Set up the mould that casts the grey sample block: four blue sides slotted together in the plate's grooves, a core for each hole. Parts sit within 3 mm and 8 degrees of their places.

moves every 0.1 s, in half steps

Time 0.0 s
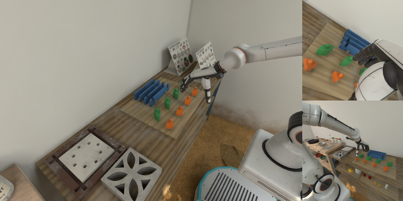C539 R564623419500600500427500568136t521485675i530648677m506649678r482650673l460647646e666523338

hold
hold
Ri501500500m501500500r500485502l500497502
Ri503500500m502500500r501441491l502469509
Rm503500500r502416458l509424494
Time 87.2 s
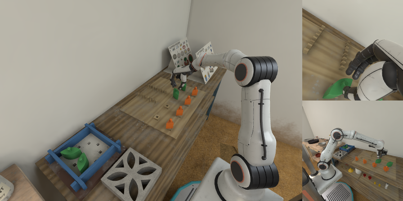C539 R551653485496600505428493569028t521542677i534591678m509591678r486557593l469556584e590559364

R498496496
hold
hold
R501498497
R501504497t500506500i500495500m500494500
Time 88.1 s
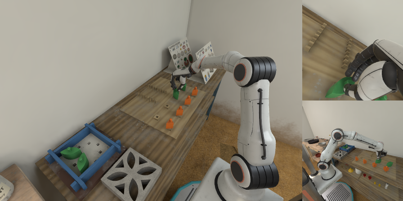C539 R551658485496600505428493569014t522549677i534585678m509583678r486557593l469556584e589559365

Rt500505500i500494500m500494500
Rt500499500i500494500m500499500
Ri500494500
Rt500504499i500498500m500497499
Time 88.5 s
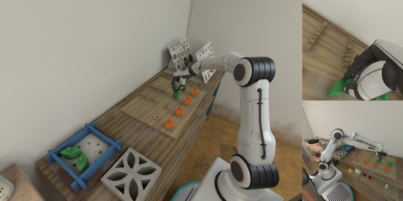C539 R551659485496600505428493569008t522550677i534578679m509581679r486557593l469556584e589560365

Rt500510498i499499499m500495498r500500499l501500499
Rt501514496i499498498m499494497r500500496l501501496
Ri499496498
R500498500t500511497r500500496l501501496
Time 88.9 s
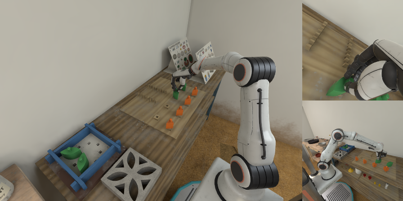C539 R551659485496600505428493569005t522553677i534578678m509580678r486557590l470556581e589560365

Rt500509497r500500496l501501497
R501484497r500500496l501501497
R501458497m500494498r500501496l500501497
R495426494t500510497r500501496l500501497
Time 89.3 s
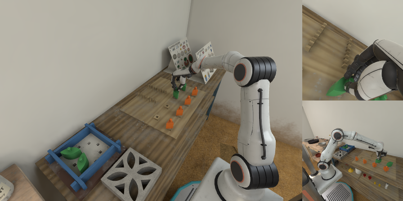C539 R551655485496600505428493569005t522553677i534578678m508580678r486557586l470558577e590559364

R484404483t500512496i498495498m500493497r499501496l500501497
R460404465t501513496i498494498r499501496l500501497
R432424443498502501500m500492497l500501497
R411456424r500502498
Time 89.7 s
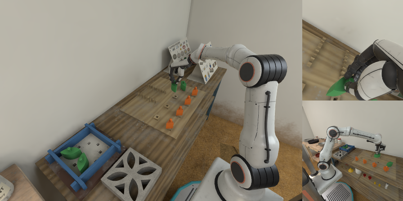C539 R542637478495600505429493570004t522553677i534578678m509580678r486558581l469559573e588553354

R403480416t500513496
R402494415500500500500r500502499
R402498415
R402498415
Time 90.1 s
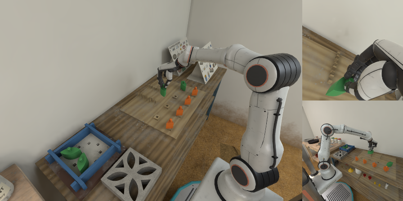C539 R520635460496600506429493571004t522553677i534578678m509579679r486560580l469559572e584548341

R400496415
R400498415501502502500
R403498416
R403498416
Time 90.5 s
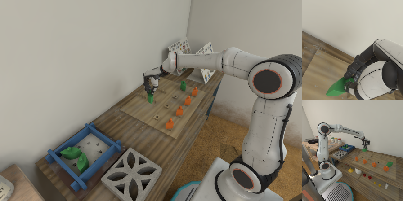C539 R498635442495600506430492571004t522553677i534578678m509579679r486560580l469559572e582546333

R403496416498500501500
R402498415
R401496417
R401498417499502503500
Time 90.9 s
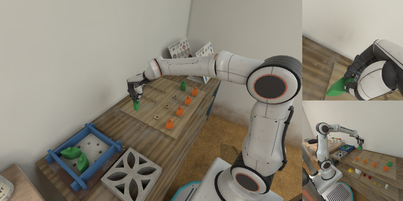C539 R475635423496600506430493571004t522553677i534578678m509579679r486560580l469559572e578546330

R403498416
R403496416
R401496417
R404498418
